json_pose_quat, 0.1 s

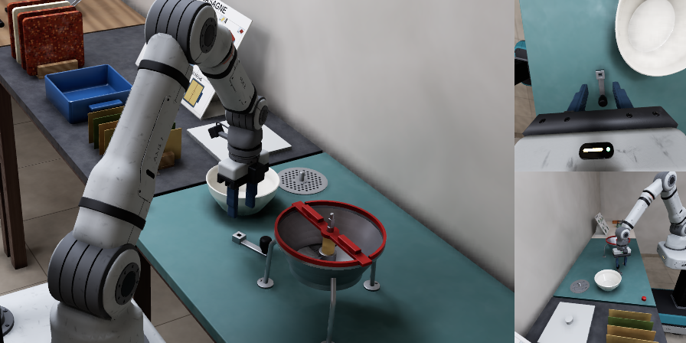R 503 295 910, 0 0 -100, 95 31 0, 46. Camera -315 -996 1880, 48 72 -50, 85 -52 5
{"arm": {"position": [0.503, 0.295, 0.910], "rotation": [0.000, -0.586, -0.811, 0.001], "gripper": 0.046}}

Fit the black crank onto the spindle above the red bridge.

{"arm": {"position": [0.503, 0.297, 0.889], "rotation": [0.003, -0.578, -0.816, 0.000]}}
